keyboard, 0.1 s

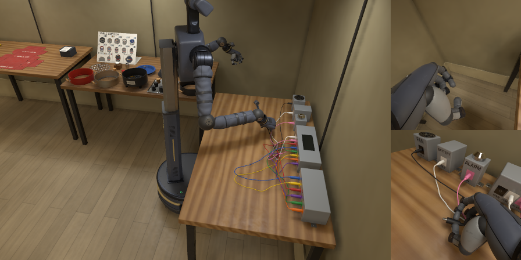R 444 1155 1558, -5 90 44, 99 0 10, 0, tips 18 35 106, 22 55 108, 7 45 63, -10 43 56, -22 42 51. L 319 1008 2174, 18 94 -29, -84 0 -55, 12, tips 17 -27 107, 17 -66 108, 6 -44 74, -10 -40 66, -21 -39 60. Base. Camera 2032, -1 60 80, 100 1 0

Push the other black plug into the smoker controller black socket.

R> e1 thumb 0 0 -1 L> x1
